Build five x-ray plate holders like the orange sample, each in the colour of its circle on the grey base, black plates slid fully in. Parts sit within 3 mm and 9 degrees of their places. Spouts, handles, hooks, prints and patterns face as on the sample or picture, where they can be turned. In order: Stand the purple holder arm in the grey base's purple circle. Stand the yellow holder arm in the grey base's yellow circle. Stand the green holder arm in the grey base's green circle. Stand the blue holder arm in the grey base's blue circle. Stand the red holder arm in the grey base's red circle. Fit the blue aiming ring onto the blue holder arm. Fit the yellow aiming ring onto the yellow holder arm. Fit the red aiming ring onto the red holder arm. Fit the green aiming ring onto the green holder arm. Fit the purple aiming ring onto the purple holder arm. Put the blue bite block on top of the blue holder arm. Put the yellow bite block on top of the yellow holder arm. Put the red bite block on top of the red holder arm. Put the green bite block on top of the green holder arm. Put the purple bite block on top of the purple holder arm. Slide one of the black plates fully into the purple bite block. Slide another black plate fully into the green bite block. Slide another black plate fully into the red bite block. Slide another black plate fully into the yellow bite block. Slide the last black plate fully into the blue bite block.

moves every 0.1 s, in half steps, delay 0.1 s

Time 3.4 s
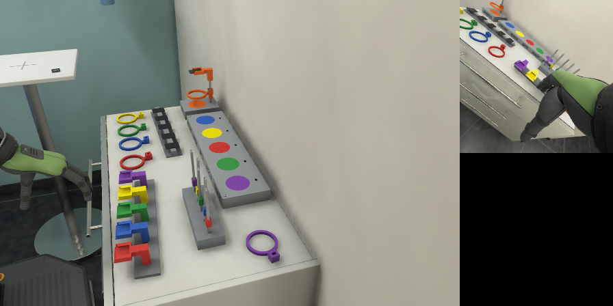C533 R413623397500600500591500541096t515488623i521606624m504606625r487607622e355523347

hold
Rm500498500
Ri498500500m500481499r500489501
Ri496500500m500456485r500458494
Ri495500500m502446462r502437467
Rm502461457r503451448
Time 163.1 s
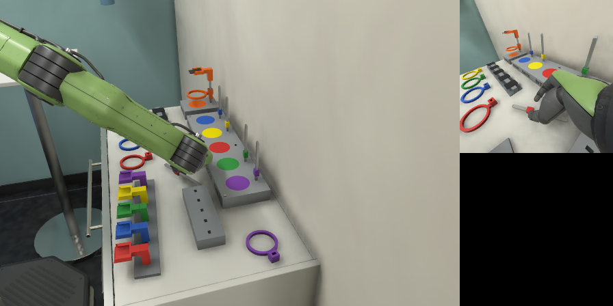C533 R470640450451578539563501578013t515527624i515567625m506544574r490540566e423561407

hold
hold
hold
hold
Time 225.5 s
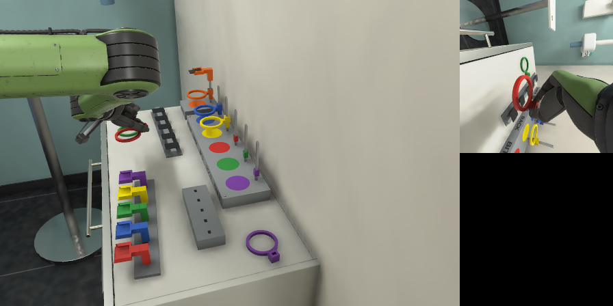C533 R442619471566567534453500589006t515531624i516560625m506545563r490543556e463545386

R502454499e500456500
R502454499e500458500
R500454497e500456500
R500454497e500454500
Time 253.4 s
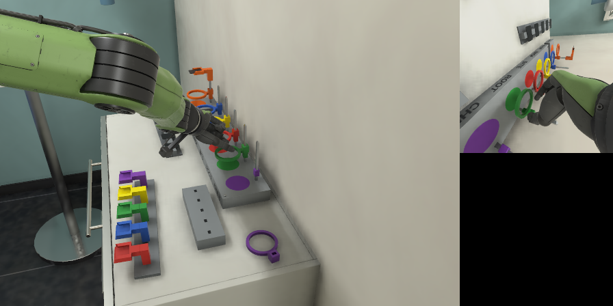C533 R498625453576564512473513595019t515523624i515571626m506543573r490541565e466545366

R470494489502514503500
R485496493501508502500m500500501
hold
hold
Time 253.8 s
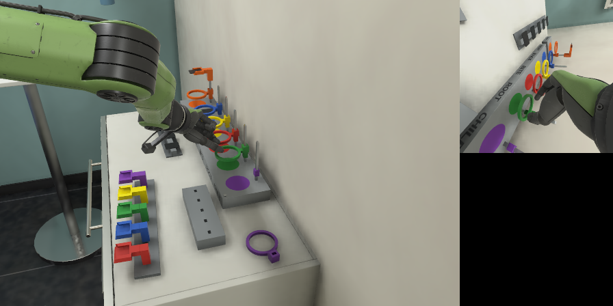C533 R493624450576565507482512598019t515523625i515570625m506543574r490541566e466541367

R500500500500500500500
hold
B500500495
B500500481
R499500498 B500500463
B500500450
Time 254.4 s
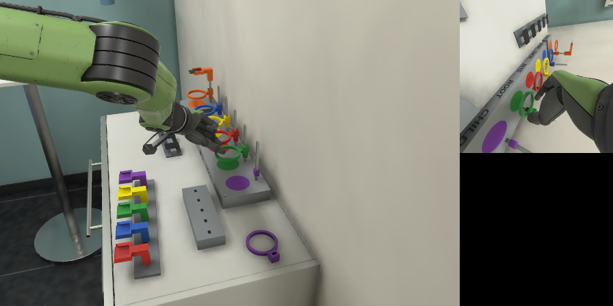C533 R495624447576565505484512598019t515523625i515571625m506543574r490541566e467541365

R502500496 B500500449
B500500458
B500500476
hold
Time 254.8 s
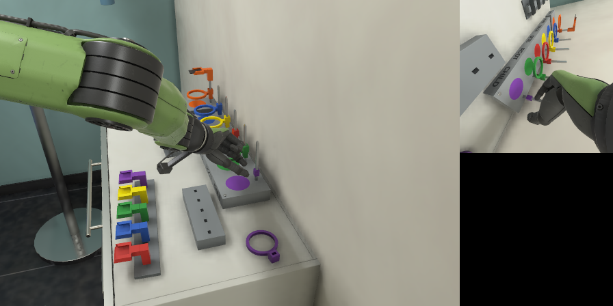C533 R511624422576565493499512599019t515523625i515571625m506543574r490541566e470541345

R496498505
hold
hold
hold
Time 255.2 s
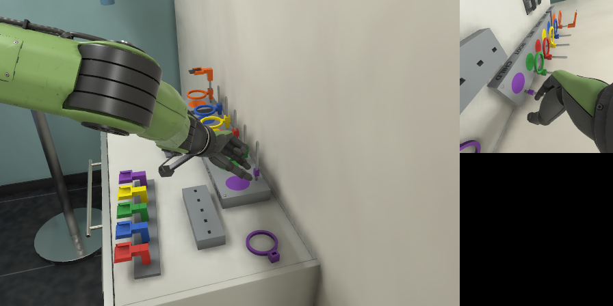C533 R511624423576565493499512599019t515523625i515571625m506543574r490541566e470541345

R502502489502508499500
R507506478503518498500
R510510469503526498500
R514512461505532497500
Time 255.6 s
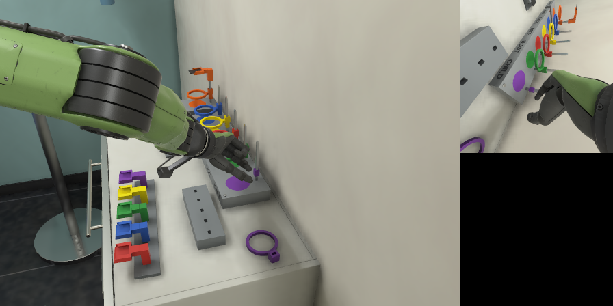C533 R511625420576564489505511599019t515523625i515571625m506543574r490541566e469543344

R515512458505534497500
R515512458505534497500
R515512458505534497500
R514510461504536495500
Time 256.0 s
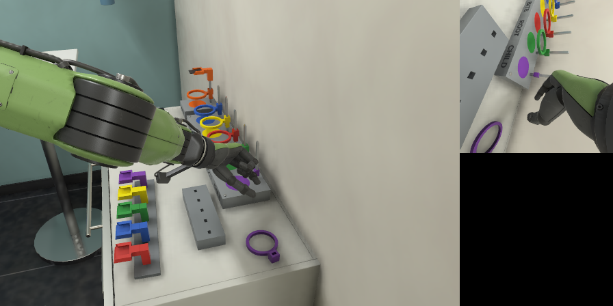C533 R515627411572564473530507595019t515523625i515571625m506543574r490541566e467550341

R514510461502536496500
R513510459502534496500
R514508461504534495500
R514508461504534495500
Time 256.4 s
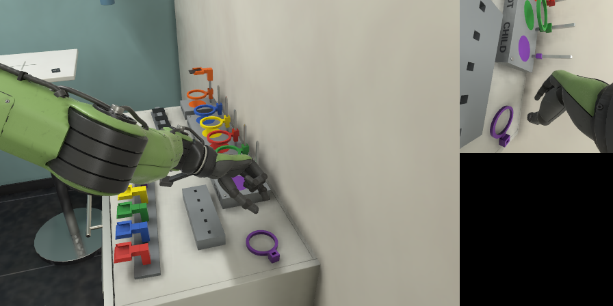C533 R517630401564563456554504584019t515523625i515571625m506543574r490541566e464558339

R513508462502534496500
R514510461502536496500
R514510461502536496500
R514510461502534496500
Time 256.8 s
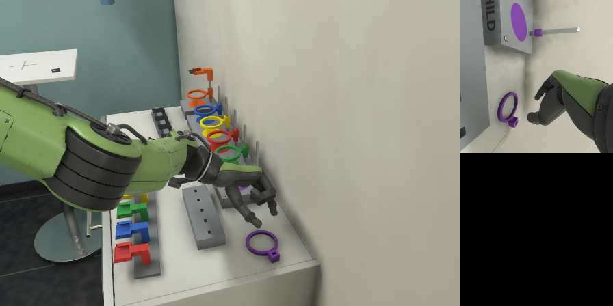C533 R520632391550562440577499564019t515523625i515571625m506543574r490541566e460566341

R513518459502530499500
R513524462502526499500
R507524475503518500500
R501520492504510502500
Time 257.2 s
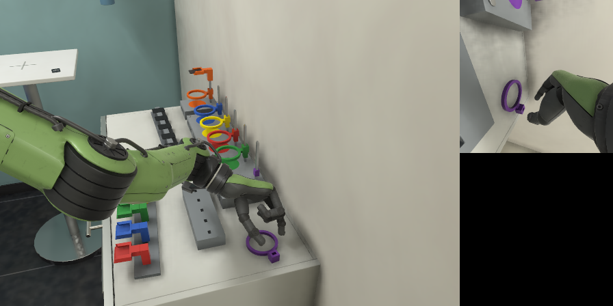C533 R522636383538563432588498548019t515523625i515571625m506543574r490541566e458570343

R499512498504504502500
hold
hold
hold
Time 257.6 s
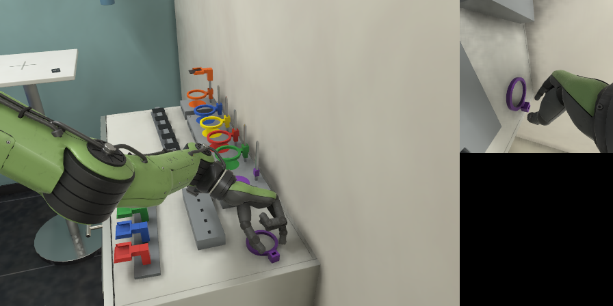C533 R523639382534565432590498544019t515523625i515571625m506543574r490541566e457572344

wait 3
R501500502
R503500500
hold
hold
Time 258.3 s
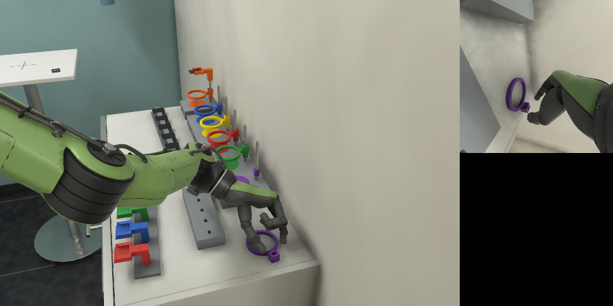C533 R523639382534565432590498544019t515523625i515571625m506543574r490541566e457572344

hold
R499504498
R499510496501500502500
R501516492
R503520491502498503500t500505500i500498501
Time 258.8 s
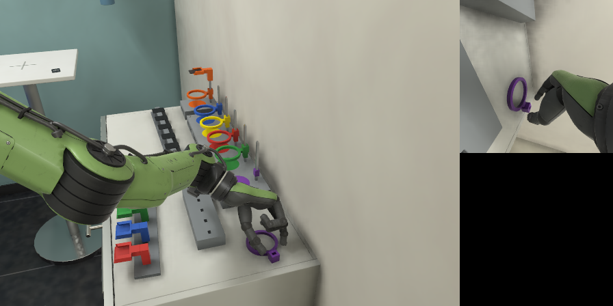C533 R523640382534565432590498544019t515523625i515571625m506543574r490541566e457573344

R503520493502498503500t500506500i500497501
R501514494t500506500i500496500
Rt500505500i500494500
R500502500t500505500i500494500
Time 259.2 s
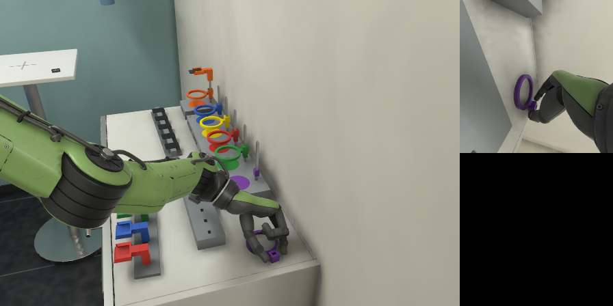C533 R524644380533567433590500544013t515528625i515568626m506543574r490541566e456574344

Rt500505500i500494500
Rt500505500i501494500
Rt500502499i500497499
Rt501506498i501493498m500500499r500500499
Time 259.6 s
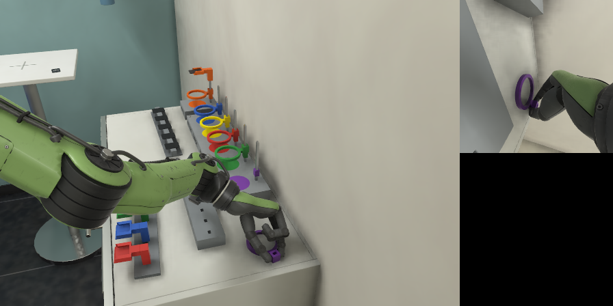C533 R524645380533567433590500544005t515532625i516562626m506543574r490541566e456574344

R500500500500500500500t501511496i501489496m500500497r500500497
Rt501512496i502488496
Rt501512496i502488496m500500497r500500497
Rm500500497r500500497
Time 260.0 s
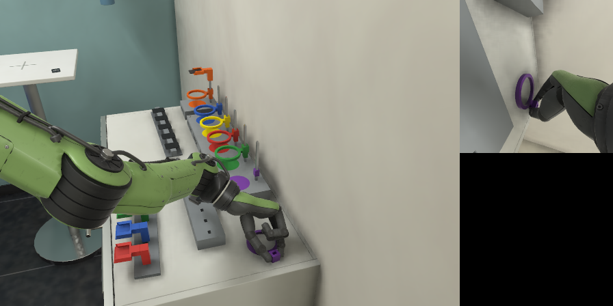C533 R524645380533567434590500544004t515533624i516561625m506544572r490541563e456574344

R500498500m500500497
R500488500m500500497r500500497e500490500
R500472500e500474500
R498460501m500500497r500501497e500460500
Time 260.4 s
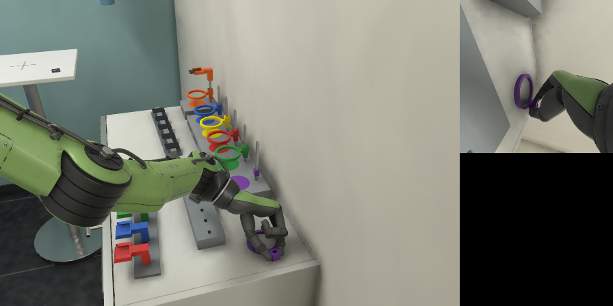C533 R524642380533567433590500544004t515533624i516561625m506544568r490541559e456571344

R497456500e500458500
R499464498m500500497r500501498e500464500
R499480498e500480500
R500496500
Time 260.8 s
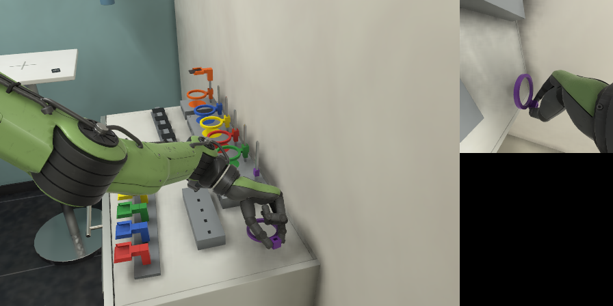C533 R524635380533567434590500544004t515533624i516561625m507544565r490542557e456565344

Rm500501498r499501499
hold
hold
R493490515498492501500
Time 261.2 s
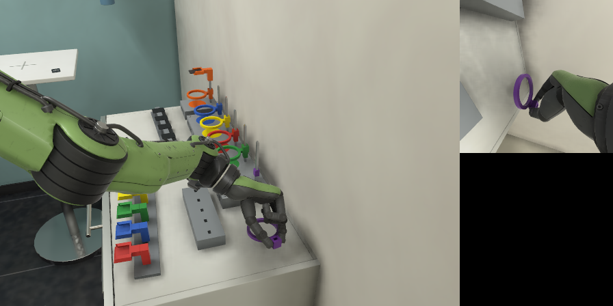C533 R524635380533567433590500544005t515533624i516561625m507545563r489543556e456564344

R490480531496482501500
R488470545491472501500
R485466552491466501500
R486462554491466501500
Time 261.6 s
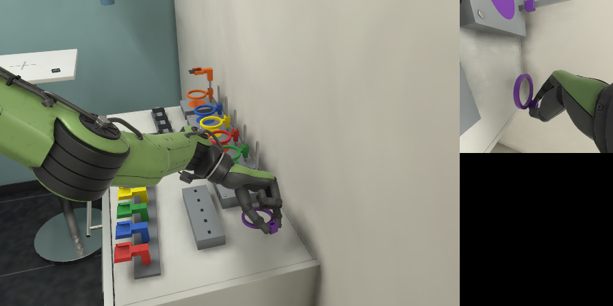C533 R522630388542565437582503558005t515533624i516561625m507545562r489543556e457562343

R489458554490464500500
R489458554491464497500
R491460553491464497500
R491462550492464496500
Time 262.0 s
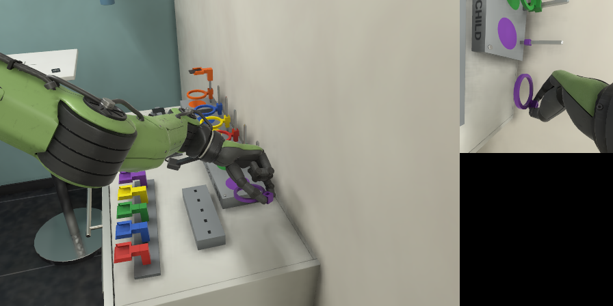C533 R520620401561559447560508579005t515533624i516561625m507545562r489543556e461555342

R491460550492464496500
R492460547491466494500
R492462547491466494500
R493464549494464495500
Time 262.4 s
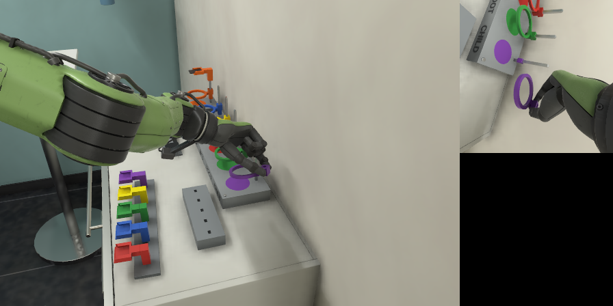C533 R519612411574554460541511591005t515533624i516561625m507545562r489543556e464549343

R494466548494464495500
R495470549494464495500
R497472551495464496500
R498478550498464501500
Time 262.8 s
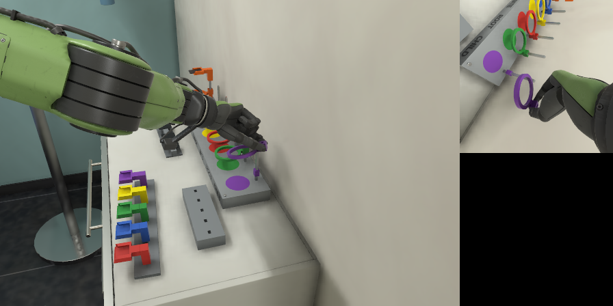C533 R518605422584549479515515598005t515533624i516561625m507545562r489543556e467541344

R497484548501464504500
R497494541502464510500
R496504532503468515500
R496512522504474519500
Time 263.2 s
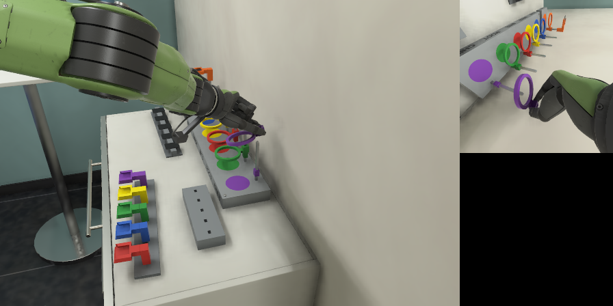C533 R518602433584553503488514598005t515533624i516561625m507545562r489543556e470532348

R496518512506478523500
R498518504509486523500
R502516499509494520500
R502508499506498513500
